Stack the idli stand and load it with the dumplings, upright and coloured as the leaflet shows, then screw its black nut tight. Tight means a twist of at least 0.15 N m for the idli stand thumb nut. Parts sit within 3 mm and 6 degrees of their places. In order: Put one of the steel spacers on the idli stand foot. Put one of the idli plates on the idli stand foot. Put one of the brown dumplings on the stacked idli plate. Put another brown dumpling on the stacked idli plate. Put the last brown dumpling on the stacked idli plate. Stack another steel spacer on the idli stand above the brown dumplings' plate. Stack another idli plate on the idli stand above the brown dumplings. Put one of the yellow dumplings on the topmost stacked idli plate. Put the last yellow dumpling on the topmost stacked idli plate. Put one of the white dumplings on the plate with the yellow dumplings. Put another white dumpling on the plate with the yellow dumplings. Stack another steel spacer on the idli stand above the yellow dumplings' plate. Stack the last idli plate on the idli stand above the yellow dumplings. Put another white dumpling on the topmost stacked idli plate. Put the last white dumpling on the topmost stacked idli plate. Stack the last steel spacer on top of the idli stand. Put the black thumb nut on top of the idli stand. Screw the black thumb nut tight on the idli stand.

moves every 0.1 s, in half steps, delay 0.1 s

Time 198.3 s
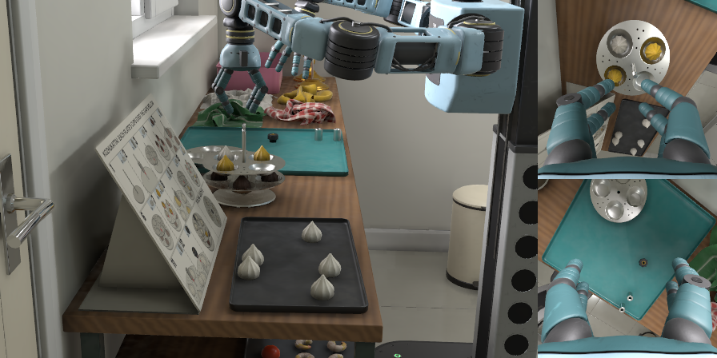C518 R511591776470594482448500585112t518434631i519566631m481566632r481434631e596554819 L484593659499600500598501521033t519525631i519475631m481475631r481525631e536554609

L571560378
L573564379
L573566379
L573566379
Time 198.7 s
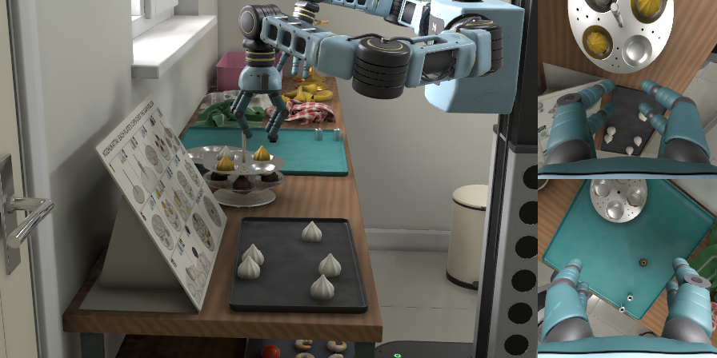C518 R511591776470594482448500585112t518434631i519566631m481566632r481434631e596554819 L495602641499600500598501521033t519525631i519475631m481475631r481525631e547559590

L571566378501502498500
L570564380
L570564380
L569566384
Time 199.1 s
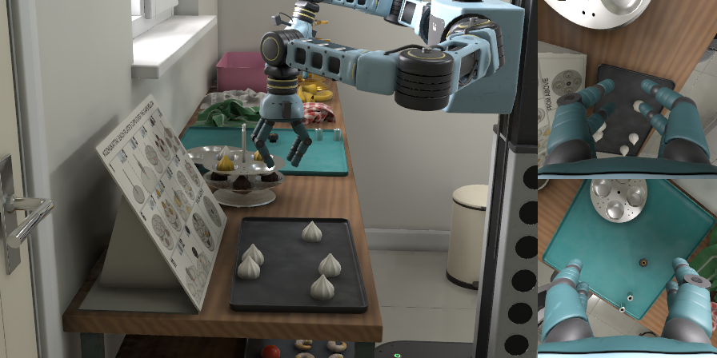C518 R512591776470594482448500585112t518434631i519566631m481566632r481434631e596554819 L504611625499600500598501521033t519525631i519475631m481475631r481525631e563562576

L565568389
L559574400
L551576414
L538568439
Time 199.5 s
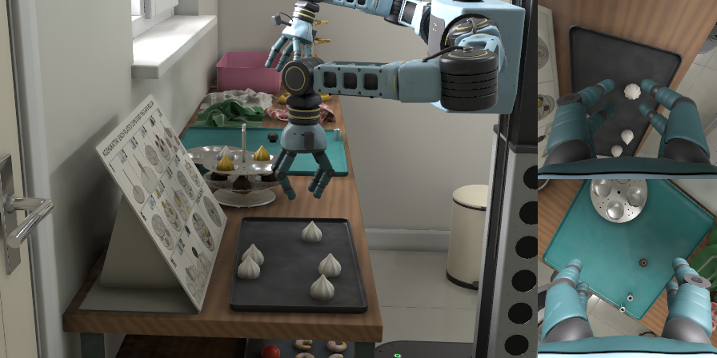C518 R512591776470594482448500585112t518434631i519566631m481566632r481434631e596554819 L515623606500600501598500520033t519525631i519475631m481475631r481525631e580560568

L523554463
L512534483
hold
hold
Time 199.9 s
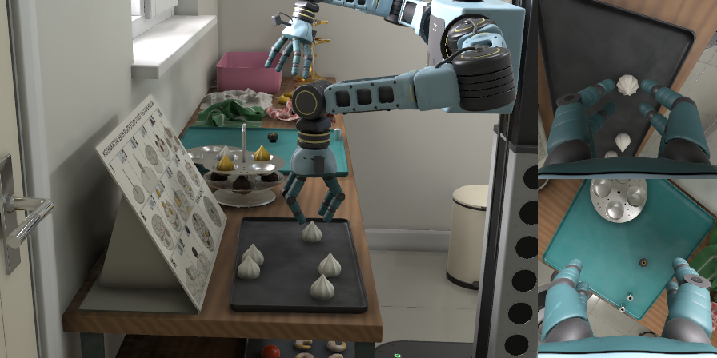C518 R511591776471594482448500585112t518434631i519566631m481566632r481434631e595554819 L519631600500600501598500520033t519525631i519475631m481475631r481525631e586560566

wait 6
L501498503
hold
hold
hold
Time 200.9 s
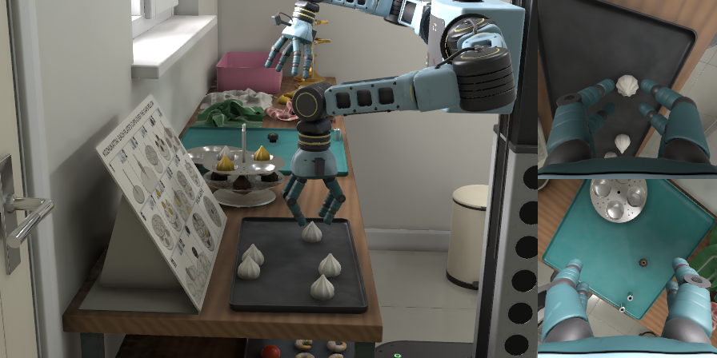C518 R511591776470594482448500585112t518434631i519566631m481566632r481434631e595554819 L519632600500600500598500520033t519525631i519475631m481475631r481525631e586560566

L502506501
L502514501
L502530501
L502540501
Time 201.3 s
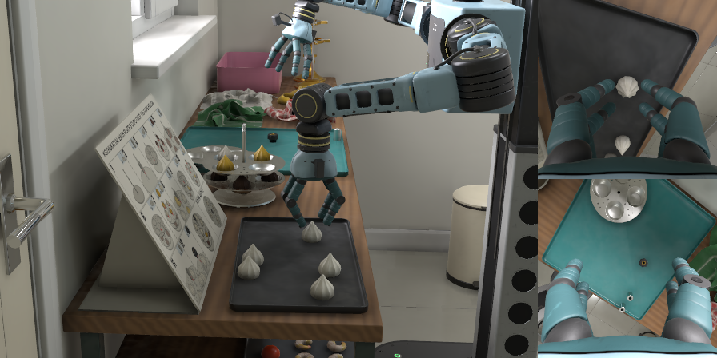C518 R512591776470594482448500585112t518434631i519566631m481566632r481434631e595554819 L519633601500600500598500520033t519525631i519475631m481475631r481525631e586560566

L502540501
L503532499499500502500
L504520499
hold
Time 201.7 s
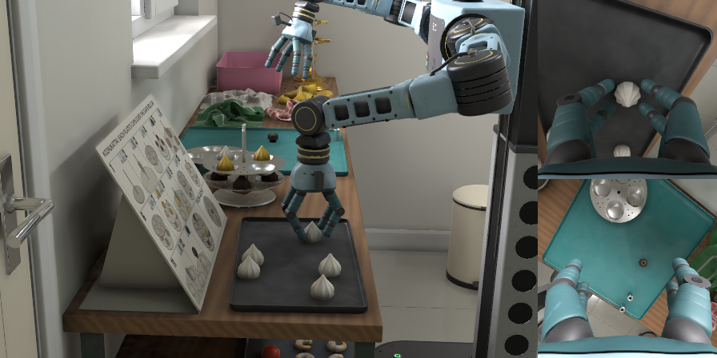C518 R511591776471594482448500585112t518434631i519566631m481566632r481434631e595554819 L519639601500600500598500521033t519525631i519475631m481475631r481525631e584561567

hold
Lt500495500i500505500m500505500r500495500
Lt500489500i500511500m500511500r500489500
Lt500489500i500511500m500511500r500489500
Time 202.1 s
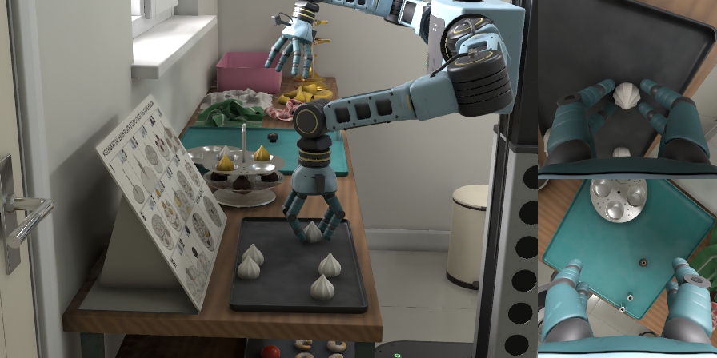C518 R512591776470594482448500585112t518434631i519566631m481566632r481434631e595554819 L519640601500600500598500520029t519523631i519477631m481477631r481523631e584561567

Lt500490500i500511500m500511500r500489500
Lt500498500i500504499m500504499r500496499
Lt500497498i500507497m500507497r500493497
L500500500
Li500506497m500506497
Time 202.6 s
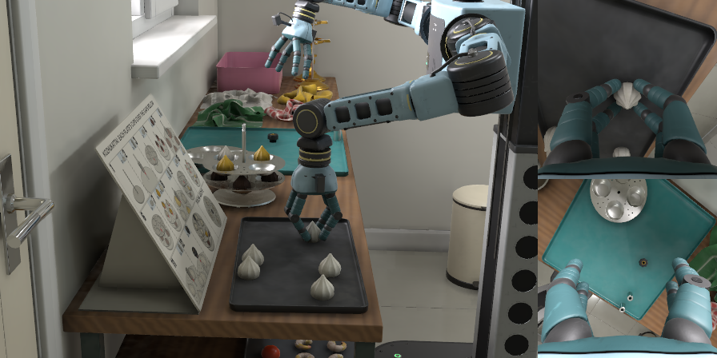C518 R512591776470594482448500585112t518434631i519566631m481566632r481434631e595554819 L519640601499600500598501520015t519516631i519485631m481484631r481516631e585561567

Li500505498
hold
Lr500494498
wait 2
L501488504
L498474512
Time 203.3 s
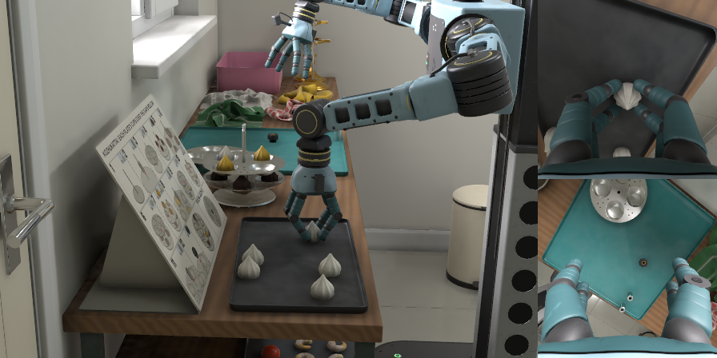C518 R511591776470594482448500585112t518434631i519566631m481566632r481434631e595554819 L519640601499600500598500520014t519515630i519485630m481484630r481516631e584561567

L488456534
L478444558
L467438586
L458438606
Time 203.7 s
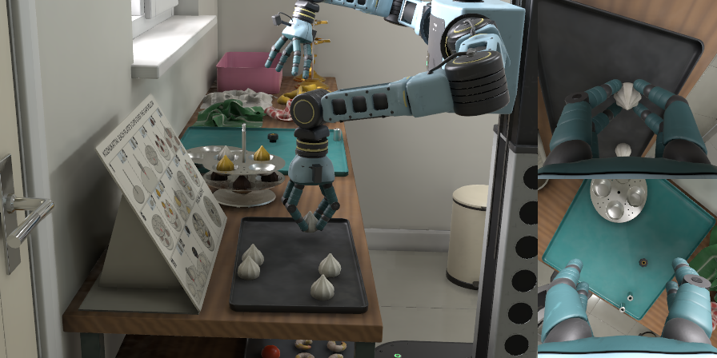C518 R512591776470594482448500585112t518434631i519566631m481566632r481434631e595554819 L518635605499600500598501520014t519515630i519485630m481484630r481516631e582562567

L456442618e407516542
L453446626e397512556
L452448627
L452448627500500500500
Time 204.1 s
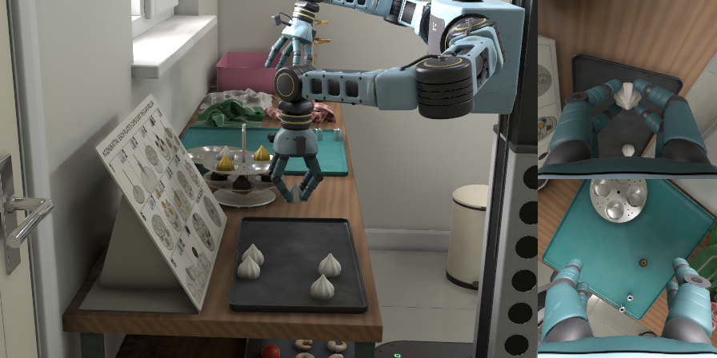C518 R511591776471594482448500585112t518434631i519566631m481566632r481434631e595554819 L511626619500600500598500521014t519515630i519485630m481484630r481516631e569564573

L452450627
L451452625
L455460620
L459470609
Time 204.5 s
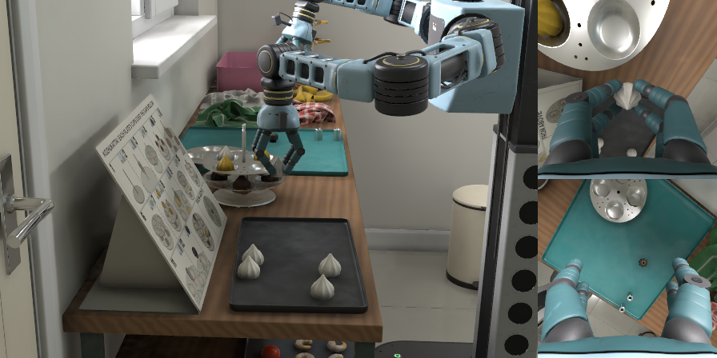C518 R511591776471594482448500585112t518434631i519566631m481566632r481434631e596554819 L502618641500600500598500521014t519515630i519485630m481484630r481516631e553565584

L470486583
L481500555
L490506528
hold
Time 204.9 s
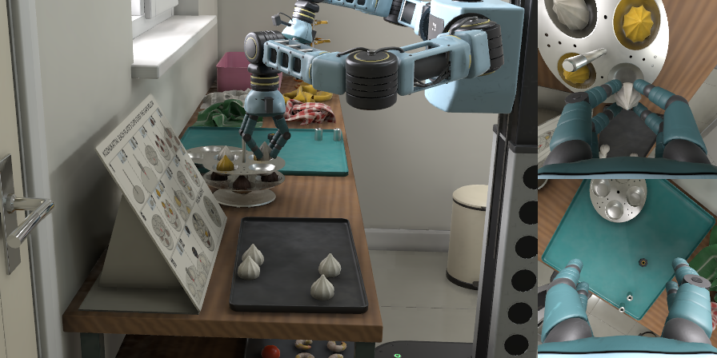C518 R511591777471594482448500585112t518434631i519566631m481566632r481434631e596554819 L496615656500600500598500521014t519515630i519485630m481484630r481516631e544565596

hold
hold
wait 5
L503498497
hold
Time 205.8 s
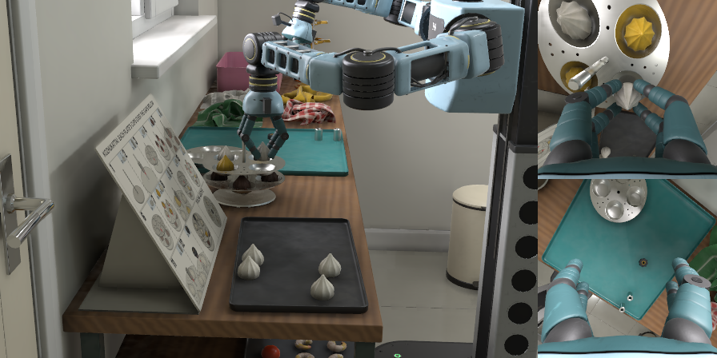C518 R511591776470594482448500585112t518434631i519566631m481566632r481434631e596554819 L495616657500600500598500521014t519515630i519485630m481484630r481516631e543566597

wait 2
L503510497
L501522496501498498500
L501532496
L503534497t500498499i500504498m500504498r500495498
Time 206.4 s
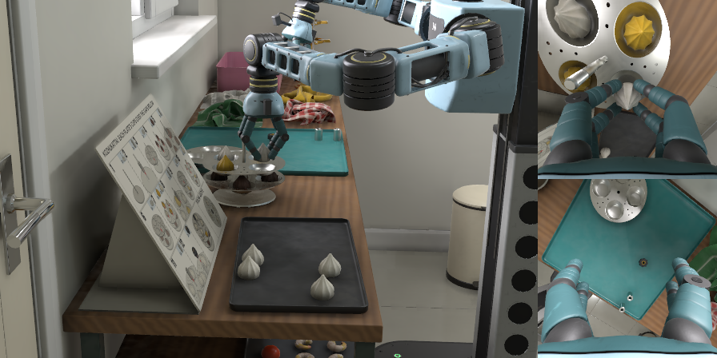C518 R512591776470594482448500585112t518434631i519566631m481566632r481434631e596554819 L495617657500600500598500521014t519515630i519485630m481484630r481516631e543566597

L503524497500500500500t500499500i500501500m500501500r500498500
L503514497t500501500i500499500m500499500r500501500
Lt500502500i500498500m500498500r500502500
hold
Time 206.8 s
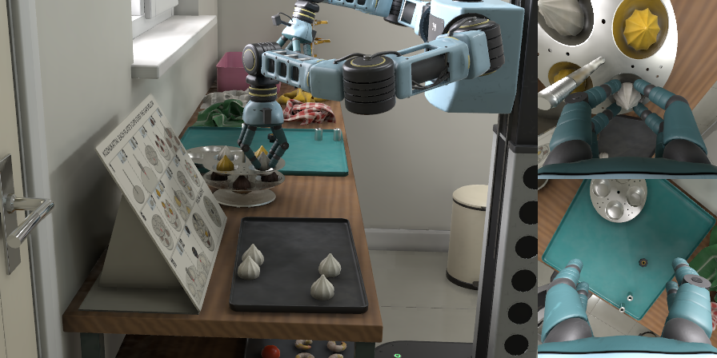C518 R511591776471594482448500585112t518434631i519566631m481566632r481434631e596554819 L496621656501600500598499521015t519516630i519484631m481484630r481516631e544568597

hold
Lt500502500i500498500m500498500r500502500
Lr500503500
Lm500499500
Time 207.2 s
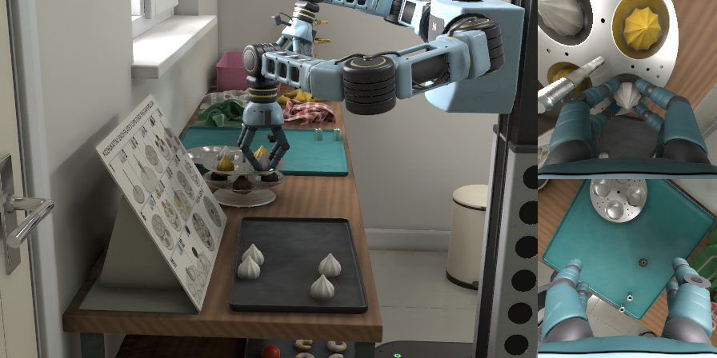C518 R511591776470594482448500585112t518434631i519566631m481566632r481434631e596554819 L496621656501600500598499521019t519517630i519483631m481482630r481518631e544568597

L503498499i500499500
L502496501i500499500
hold
Lt500501500i500499500m500499500
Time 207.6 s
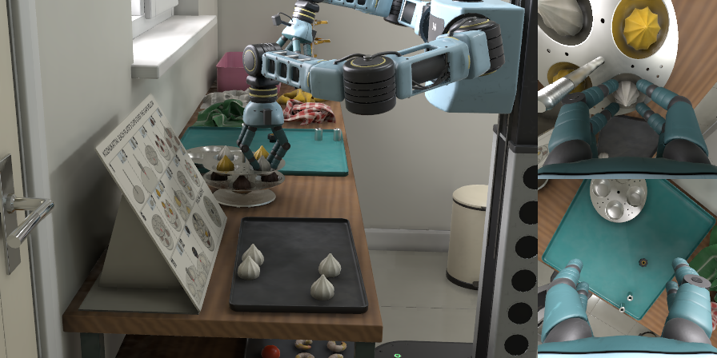C518 R511591776470594482448500585112t518434631i519566631m481566632r481434631e596554819 L496621656501600500598499521022t519519630i519481631m481481630r481520631e544568597

L501498498i500499500
hold
Lt500501500i500499500m500499500
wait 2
R500500487500498500500t500502501i500497502m500498501r500503501 L503488497t499501500
R496502473497494501500t500506502i500490503m500491502r500509503 L505472491502496501500r500501500
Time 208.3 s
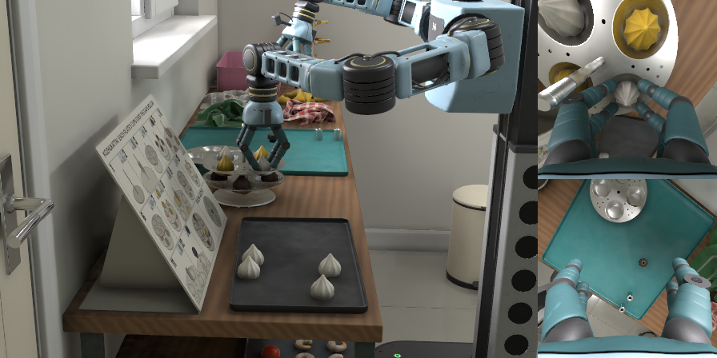C518 R511591776470594482448500585112t518434631i519566631m481566632r481434631e596554819 L495621656501600500598499521025t519521630i519479631m481480631r481520631e544568597

R491506446496490505500t500502501i500497501m500498501r500503501 L506448477505488504500
R485512421494484506500t500505501i500492502m500492502r500508502 L510428459511478506500
R480516396491480508500t500508502i500487503m500487503r500513503e449496487 L512416439514468509500
R478518378490476509500t500510502i500484503m500484503r500516503e440494484 L515414425518462510500
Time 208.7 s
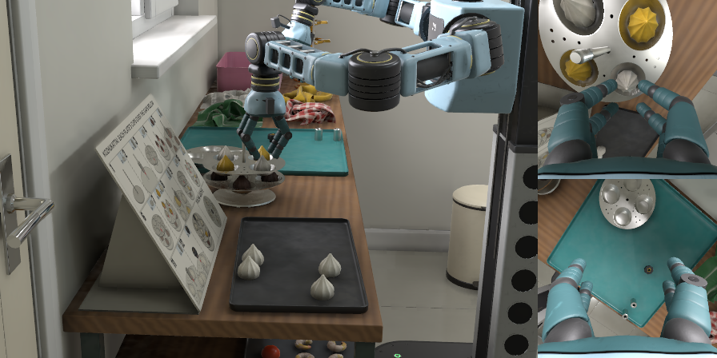C518 R510592768470593479443500582105t518439633i519560633m481560633r481440633e593554818 L496613653498600503596501528026t518521630i519479631m481479631r481521631e545566594

R475520369488476511500t500498498i500505497m500505497r500495497 L518416417520456511500
R474520364488474511500t500497498i500505498m500505498r500495498 L519420413521454512500
R474522364488474511500t500493497i500512496m500513496r500488496 L519426413521454512500
R472522364488474511500m500506498 L519430413520454511500
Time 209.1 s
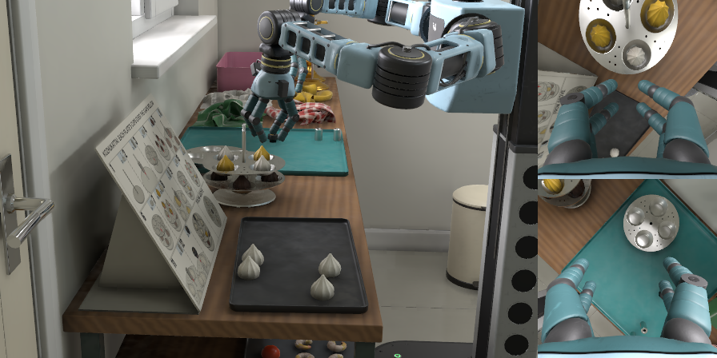C518 R506595748469590470433502574099t518441632i519556633m481557633r481443633e583553815 L499600641490599512587503549026t518521630i519479631m481479631r481521631e555562582

R472522364488474511500m500505498 L518436415520454511500
R472522364485474512500e419510451 L518444417520456511500
R474520364485474512500e418510443 L517458425518460510500
R474520364487474513500e423512442 L515476437514466509500
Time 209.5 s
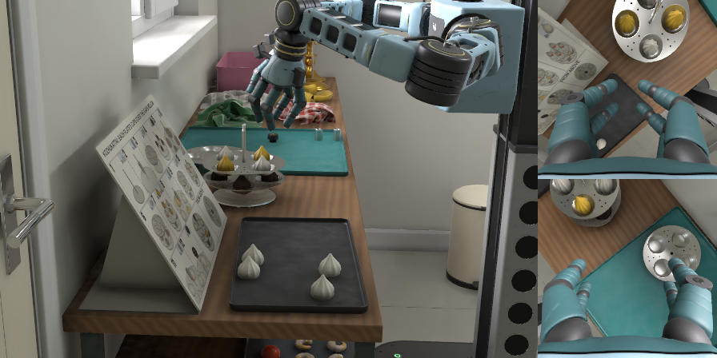C518 R501599727470586460423503564107t518438631i519561631m481562631r481439631e570555808 L501591628479596519573502569026t518521630i519479631m481479631r481521631e568558573

R474522364487474513500e421514433 L511496455511476506500
R472522366487474513500 L507510473507484504500
R471526368488474511500 L505514487
R474532373488476511500
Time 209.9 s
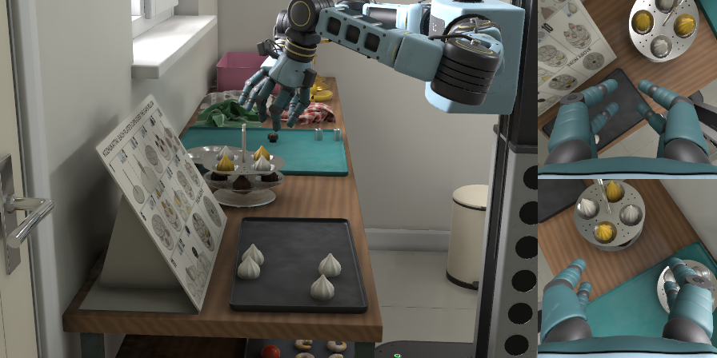C518 R497602706471582451415502552107t518438631i519562631m481562631r481438631e558556798 L502590621473594521563500578026t518521630i519479631m481479631r481521631e578557568

R478540385488478511500
R480548402489482509500 L504500501
R487548432491486508500
R493542459
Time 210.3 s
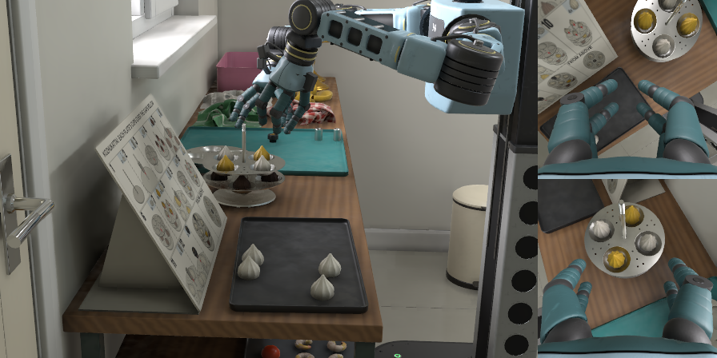C518 R494609688475578443409501542107t518438631i519562631m481562631r481438631e549561786 L502591621473594521562500579026t518521630i519479631m481479631r481521631e580557568

R498528482
hold
hold
hold
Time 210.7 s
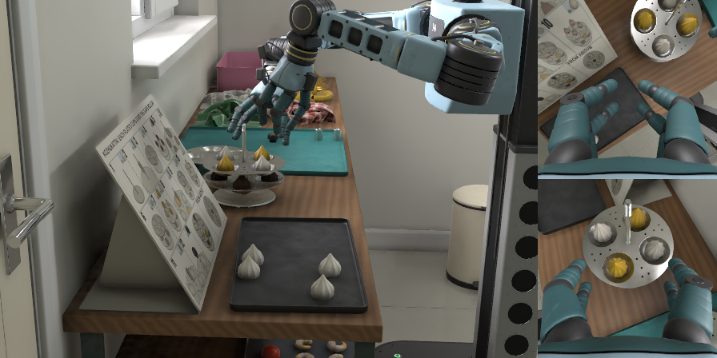C518 R493613684475577441408500539107t518438631i519562631m481562631r481438631e547565782 L503591621473594521562500578026t518521630i519479631m481479631r481521631e580557568

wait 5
L502498505
hold
hold
hold
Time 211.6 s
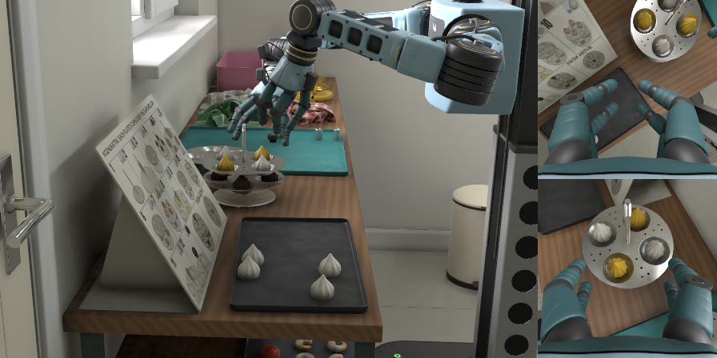C518 R493613684475577441408500540107t518438631i519562631m481562631r481438631e547565782 L503591621473594521562500578026t518521630i519479631m481479631r481521631e580557568

hold
R503518503
R501538503e499510496
R499546497e496512488
R495540490e495516484
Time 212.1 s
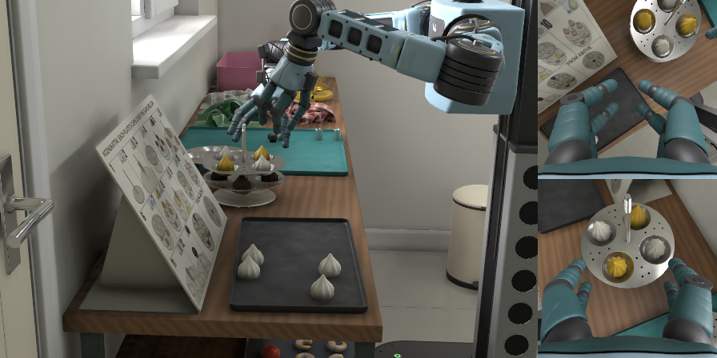C518 R493615684475577441408500540107t518438631i519562631m481562631r481438631e547566782 L503591621473594521562500578026t518521630i519479631m481479631r481521631e579557568

R495528484e491510478
R495514484e491510478
R496504488
R498500493
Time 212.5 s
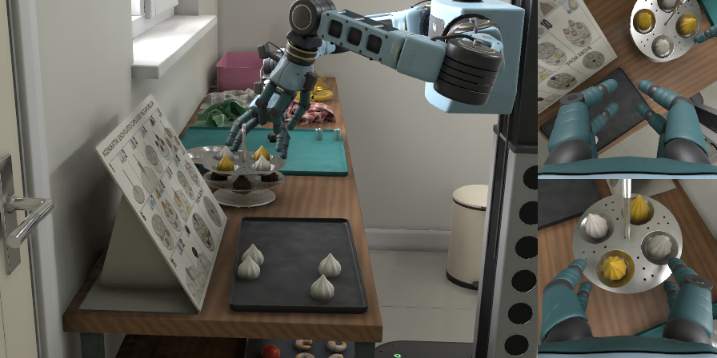C518 R492621682475577441408500539107t518438631i519562631m481562631r481438631e546568779 L503591621473594521562500578026t518521630i519479631m481479631r481521631e580557568

R503498497499506502500
R508498496499510502500
R510498495500516500500m500499500
R510498495500516500500
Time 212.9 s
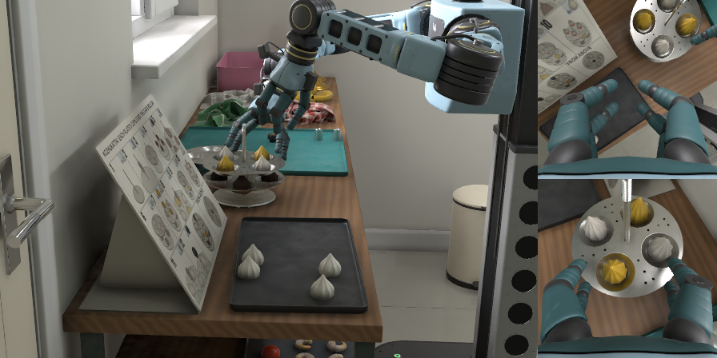C518 R492621681473577441409500541107t518438631i519562631m481563631r481438631e546568778 L503591621473594521562500578026t518521630i519479631m481479631r481521631e580557568

R510498497500512500500
hold
hold
Rm500498501r500501500
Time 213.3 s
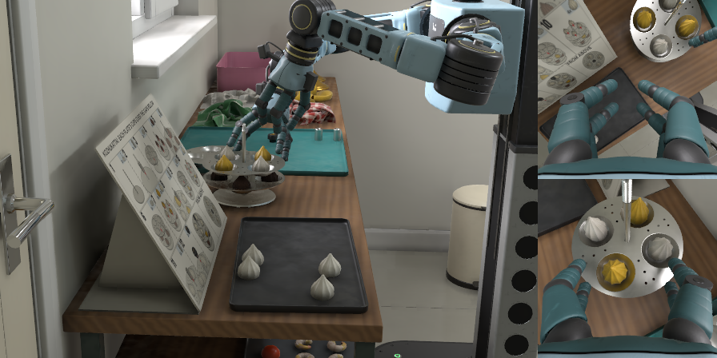C518 R493621681469577444412500548107t518438631i519562631m481563631r481437631e546567778 L503591621473594521562500578026t518521630i519479631m481479631r481521631e580557568

hold
hold
R502500501500502500500
R503500499
Rm500497501
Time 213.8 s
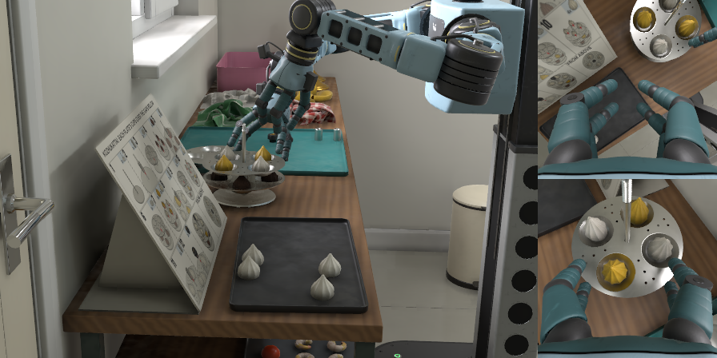C518 R493621681469577444413500548107t518438631i519562631m481563631r481438631e546567778 L503591621473594521562500578026t518521630i519479631m481479631r481521631e580557568

R503500499500502500500
hold
R504498501
R504498506
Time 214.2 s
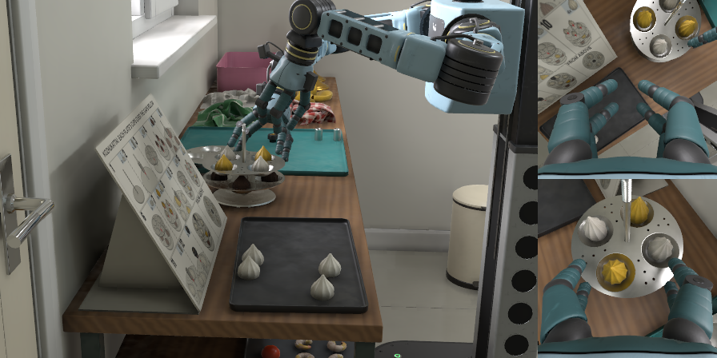C518 R493621680468577444413500549107t518438631i519562631m481563631r481438631e546567778 L503591621473594521562500578026t518521630i519479631m481479631r481521631e580557568

R508498509
R509496516r500501501
R513490519
R513468519m500500499
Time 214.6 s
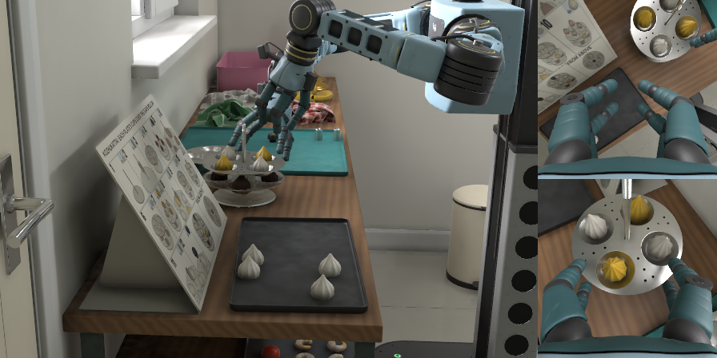C518 R494621681468577444413500549107t518438631i519562631m481561632r481438631e546567779 L503591621473594521562500578026t518521630i519479631m481479631r481521631e580557568

R510448514m500501499
R508452509m500502499
R504468506
Rr500499499
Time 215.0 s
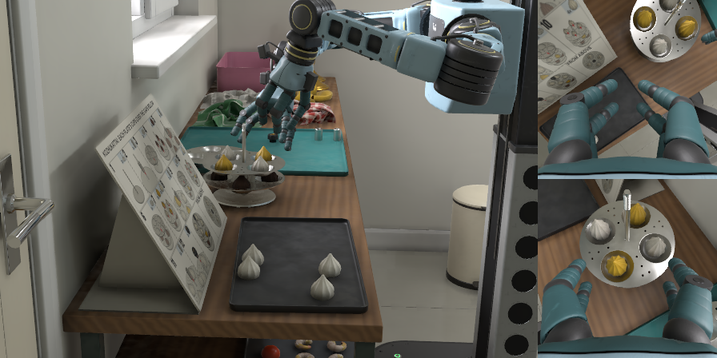C518 R495615684468577444413500549107t518438631i519562631m481561631r481439632e547565782 L503591621473594521562500578026t518521630i519479631m481479631r481521631e580557568

L501498503
hold
hold
R504488506
R510478514t500507500i500495500m500494500r500507500e504482512
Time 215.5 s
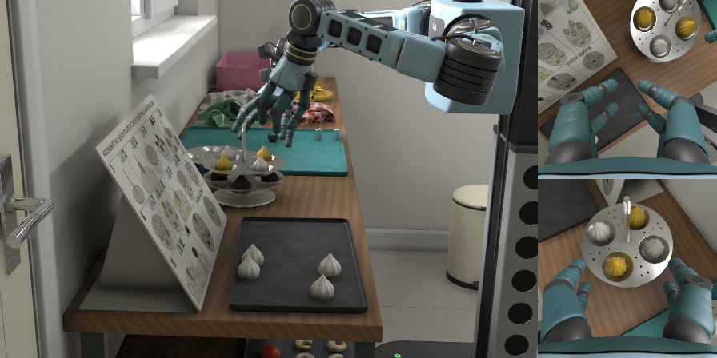C518 R495614684468577444413500549107t518438631i519562631m481562631r481438631e547564783 L502591621473594521562500578026t518521630i519479631m481479631r481521631e579557568

R523472539499500502500t500513500i500488500m500488500r500513500
R536474567497500501500t500512500m500488500r500513500
R551484598t500512500i500489500m500488500r500512500
R562494616496498501500t500512500i500489500m500488500r500512500
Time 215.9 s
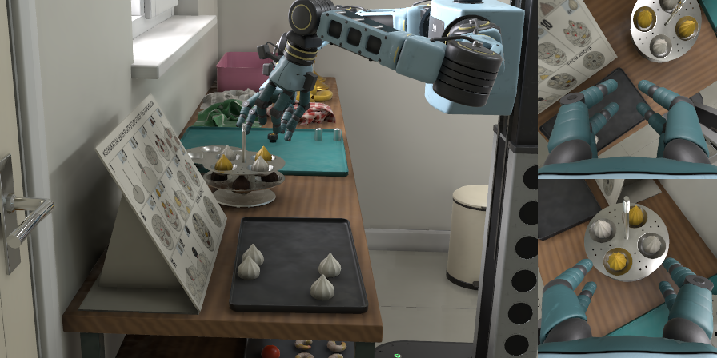C518 R497610688468576444413500549088t518449631i519553631m481553631r481448631e550562787 L502591621473594521562500578026t518521630i519479631m481479631r481521631e579557568

R567504626497498501500t500512500i500489500m500488500r500512500
R570510629497498503500t500512500i500489500m500488500r500512500e618498601
R569514631497498501500t500512500i500489500m500488500r500512500e627494592
R571516632496498501500t500511500i500489500m500488500r500512500e637494581
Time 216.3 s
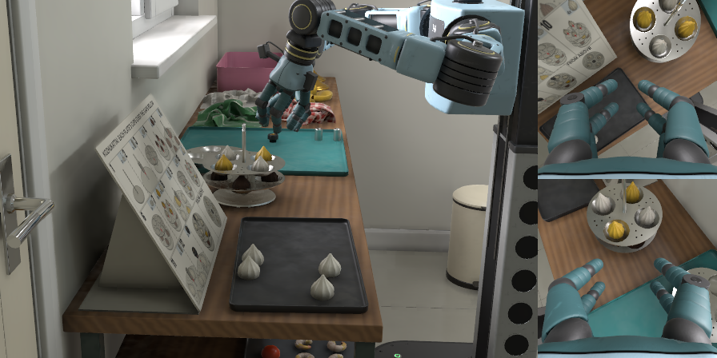C518 R506610707467575442413499549062t518462631i519541631m481540631r481460631e564562804 L502591621473594521562500578026t518521630i519479631m481479631r481521631e579557568

R569516631t500505500i500488500m500489500r500510500e643488570
R569516631496498501500t500504500i500495500m500495500r500505500
R569516631i500494500m500496500r500504500
R570516629497500501500t500504499i500496499m500496499r500504499
